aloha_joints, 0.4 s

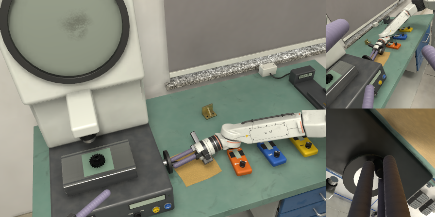R joints 93 77 65 93 22 -39 -12, 698 -346 54, 63 75 -21, -13 -16 -98, 18. L joints 142 37 31 88 65 -88 98, 608 75 378, -15 -98 -12, -99 16 -6, 116. Torso joints 654. Camera 285 349 1048, 40 -63 -66, -87 -48 -7
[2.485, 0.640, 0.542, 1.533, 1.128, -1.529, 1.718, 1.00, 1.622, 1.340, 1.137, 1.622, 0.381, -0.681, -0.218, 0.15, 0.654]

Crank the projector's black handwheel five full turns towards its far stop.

[2.486, 0.642, 0.541, 1.534, 1.128, -1.529, 1.718, 1.00, 1.714, 1.417, 1.107, 1.787, 0.255, -0.576, -0.149, 0.10, 0.654]
